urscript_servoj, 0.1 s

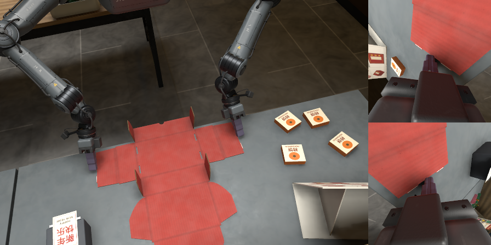R joints 84 47 -122 93 -30 -35 46, 593 -313 865, 58 -10 -81, 80 -11 59, 0. L joints 84 41 -122 93 -34 -37 52, 595 271 865, 58 10 -81, -80 -11 -59, 0. Torso joints 479. Base. Camera 1281 -35 1861, -62 8 -78, 22 97 -8
servoj([1.4597, 0.8119, -2.1349, 1.6254, -0.5154, -0.6076, 0.7958]) # right
rq_move(255) # right
servoj([1.4592, 0.7124, -2.1258, 1.6206, -0.5852, -0.6490, 0.8999]) # left
rq_move(255) # left
set_torso([0.479])
set_base([0.000, 0.000, 0.0000])

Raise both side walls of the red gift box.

servoj([1.4640, 0.8085, -2.1261, 1.6346, -0.5218, -0.5981, 0.7996]) # right
rq_move(254) # right
servoj([1.4649, 0.7103, -2.1156, 1.6305, -0.5919, -0.6387, 0.9041]) # left
rq_move(254) # left
